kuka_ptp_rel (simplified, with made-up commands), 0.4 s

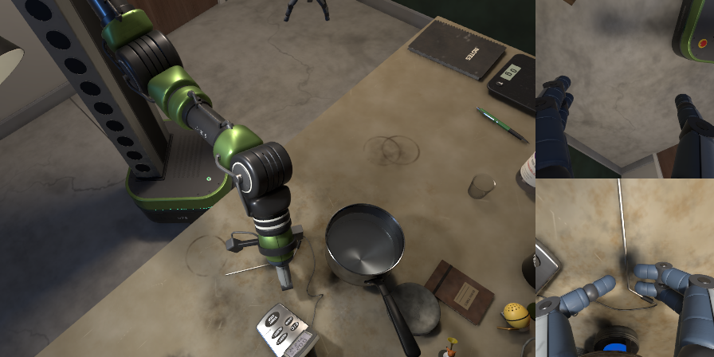R joints 49 40 56 -20 -61 -148, 504 -756 912, 0 0 -100, -23 97 0, 20, tips 0 -19 130, 12 18 131, -12 18 131. L joints 0 39 36 0 -115 0, 600 220 785, 0 0 -100, -100 0 0, 126, tips 0 75 145, 12 -74 147, -12 -74 147. Torso joints 656. Camera 542 -1003 1602, -8 54 -84, 100 1 -8

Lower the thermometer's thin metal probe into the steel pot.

R: PTP_REL {A1 -0.09, A2 -0.58, A3 -0.13, A4 -0.19, A5 0.64, A6 0.37}
R: GRIP(20.5)
